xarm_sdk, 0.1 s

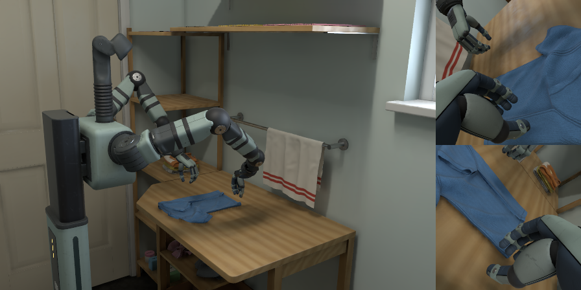R 538 -184 95, -1 -1 -100, 7 100 -1, 25, tips 13 20 105, 18 58 105, 4 58 105, -11 59 102. L 421 33 110, 0 0 -100, -53 84 1, 25, tips 13 -20 105, 17 -58 106, 4 -58 105, -11 -59 102. Base. Camera -462 -1492 726, 55 80 -25, 83 -56 1
right.set_servo_cartesian([538.0, -184.1, 95.1, -179.4, -0.4, 175.8])
right.set_gripper_position(263)
right.move_thumb(12.8, 20.4, 104.8)
right.move_index(17.6, 57.9, 105.2)
right.move_middle(3.7, 57.9, 105.2)
right.move_ring(-10.6, 58.5, 102.0)
left.set_servo_cartesian([420.8, 33.5, 110.3, 179.7, 0.0, -147.7])
left.set_gripper_position(266)
left.move_thumb(12.7, -20.2, 104.8)
left.move_index(17.5, -58.1, 105.7)
left.move_middle(3.5, -58.0, 105.1)
left.move_ring(-10.6, -58.6, 101.9)
base.move(0.0, 0.0, 0.0)

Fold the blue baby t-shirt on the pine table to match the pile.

right.set_servo_cartesian([549.8, -180.2, 94.3, -179.4, 0.0, 176.3])
right.set_gripper_position(264)
right.move_thumb(12.8, 20.7, 104.8)
right.move_index(17.7, 58.6, 105.2)
right.move_middle(3.7, 58.7, 105.2)
right.move_ring(-10.7, 58.4, 102.0)
left.set_servo_cartesian([414.8, 18.3, 109.7, 179.6, -0.1, -146.7])
left.set_gripper_position(265)
left.move_thumb(12.5, -20.2, 104.7)
left.move_index(17.5, -58.0, 105.7)
left.move_middle(3.5, -58.3, 105.2)
left.move_ring(-10.6, -58.9, 101.9)
